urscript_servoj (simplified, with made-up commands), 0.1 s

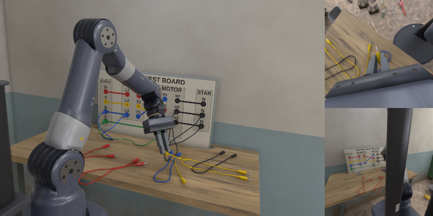R joints 15 27 93 -29 74 123, 395 -197 114, -30 -40 -86, -80 60 0, 12. Torso joints 392. Base. Camera -459 -458 503, 92 30 -25, 32 -94 5
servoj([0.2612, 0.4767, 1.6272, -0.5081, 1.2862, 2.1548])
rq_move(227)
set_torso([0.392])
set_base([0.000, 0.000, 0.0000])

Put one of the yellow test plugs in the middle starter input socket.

servoj([0.1649, 0.3899, 1.7154, -0.5280, 1.2559, 2.1010])
rq_move(254)
set_base([0.000, 0.000, -0.0002])
